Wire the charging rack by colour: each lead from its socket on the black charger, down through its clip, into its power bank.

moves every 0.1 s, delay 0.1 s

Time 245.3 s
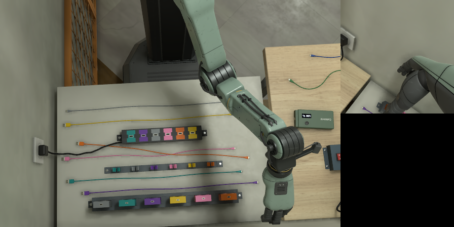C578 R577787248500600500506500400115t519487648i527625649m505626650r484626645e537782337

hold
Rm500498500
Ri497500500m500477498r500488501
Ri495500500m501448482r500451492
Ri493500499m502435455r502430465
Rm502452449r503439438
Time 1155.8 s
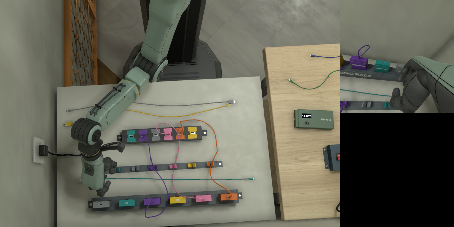C578 R447831261530596499459511409009t522536629i523577630m508552589r487548580e483810355

R482503503508530494500
R482503502507531496500
R481504502506531497500
R481505501506531497500
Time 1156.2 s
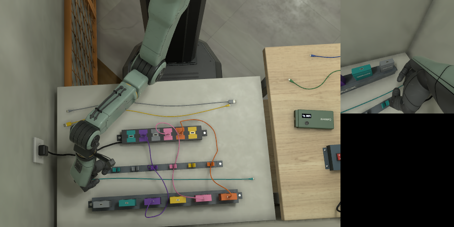C578 R439832262537593493425525439009t522536629i523577630m508552589r487548580e482809352

R482506501506531497500
R482507500505531498500
R483508499504531500500
R484508499504532501500
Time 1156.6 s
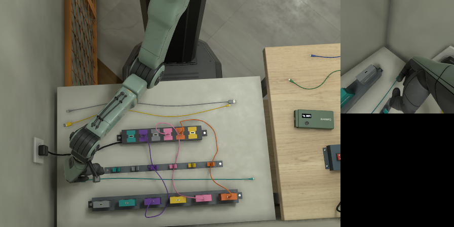C578 R430835262534592481406532489009t522536629i523577630m508552589r487548580e481806348

R485509498504532502500
R487509497504531502500
R489510497504531504500
R490510496503532505500
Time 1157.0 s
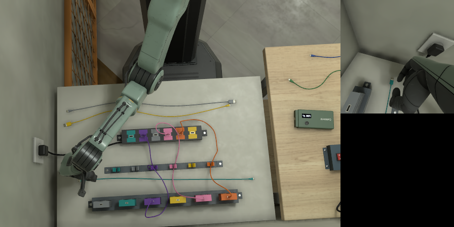C578 R423840260520594473411529536009t522536629i523577630m508552589r487548580e480803341

R492509497503531507500
R495508497504530509500
R498506497504530510500
R500504497503530512500
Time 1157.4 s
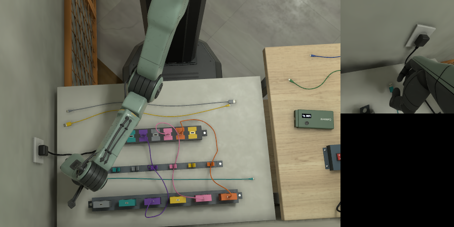C578 R419843259498596474432518571009t522536629i523577630m508552589r487548580e480797331

R503502498502528515500
R504501498502525516500
R504506499502520513500
R504512500502515510500
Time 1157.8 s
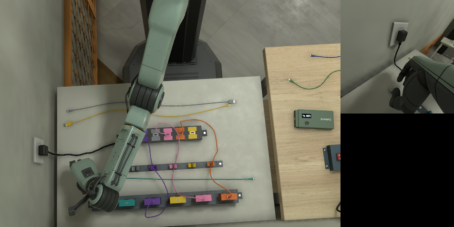C578 R419844258468593484463504593009t522536629i523577630m508552589r487548580e482789320

R502514500501508506500
R501513500500503502500
R500508501
hold
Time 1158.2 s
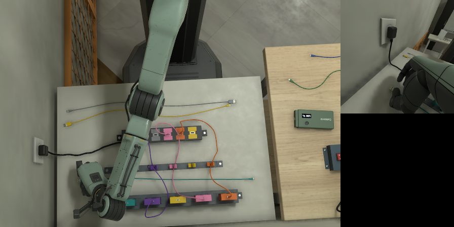C578 R420850259459591489474500597009t522536629i523577630m508552589r487548580e482785316

hold
R501505500
R501510500
R500512500
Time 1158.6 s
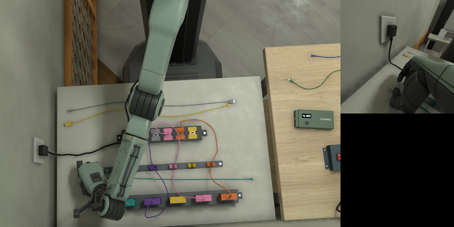C578 R420852259460591489474500597009t522536629i523577630m508552589r487548580e482785316

R500513500
R500511500
R500509500
R500506500
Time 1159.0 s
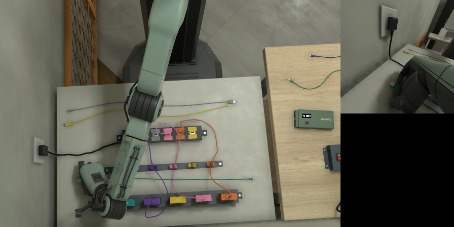C578 R420857259460591489474500596009t522536629i523577630m508552589r487548580e481782314

R500504500
hold
hold
Rt500500501i500499501
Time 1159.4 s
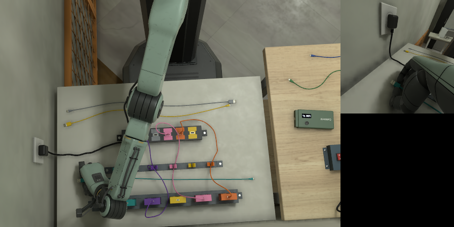C578 R420857259460591489474500596008t523537628i524576630m508552589r487548580e481782314

R500504501t500503501i501496501
hold
Ri500495500
Rt499502500i500495500
Ri500495500
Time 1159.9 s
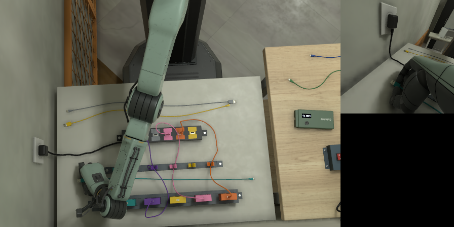C578 R420857259459591489474500596004t523539628i524572630m508552589r487548580e481782314

Rt499502501i500498501
Rt499500499i500499499r500500499
Rt500504498i501496497m500500497r500500497
Rt500506497i501493496m500500496r500500496
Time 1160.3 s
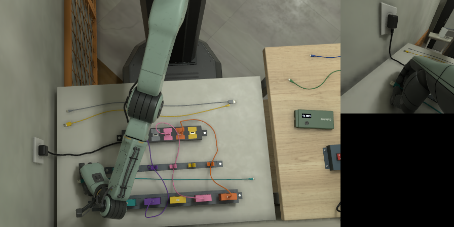C578 R420857259459591489474500596002t523539628i524570630m508552589r487548579e481782314

Ri501494497
R500503501t500507498i501493497m500500496r500500497
Rt500508498m500500496r500500497
Rm500500496r500500497
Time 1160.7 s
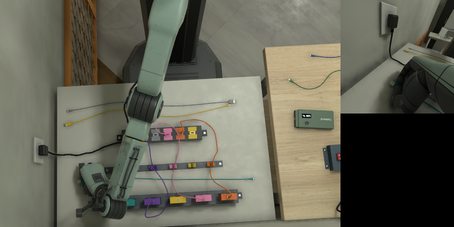C578 R420858259460591489474500596002t523540627i524569630m508552583r487549574e481782314

Ri501492497m500500496r500501497
Rm500500496r500501497
hold
Rm500501497r500501497
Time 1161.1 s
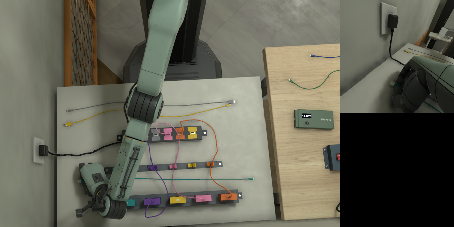C578 R420857259460591489474500596001t523540628i524569630m508552579r487549571e481782314

hold
hold
R500503501m500501499r500501498
R500502501
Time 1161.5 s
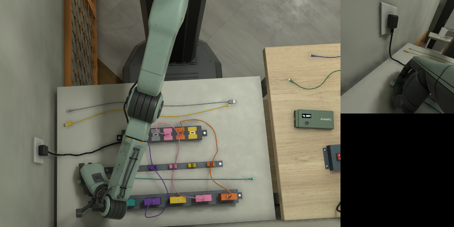C578 R420857259460591489474500596002t523540628i524569630m508553577r487551568e481782314

R500498501
R500492501500499501500
R500482500499499504500t501507497i501494497r500501500
R500473499499498508500t501504498i501496498m500500499
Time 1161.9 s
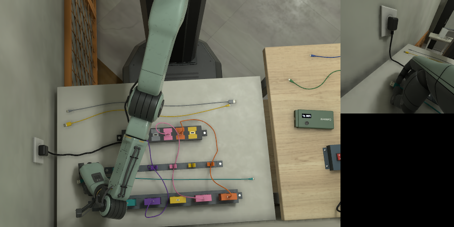C578 R420853259458590488473500596002t522540628i524569631m508554576r487551567e482786317

R500467499498496514500
R501464500497494519500
R502462501495493522500t501506498i501494497
R503459503494492523500t501507497
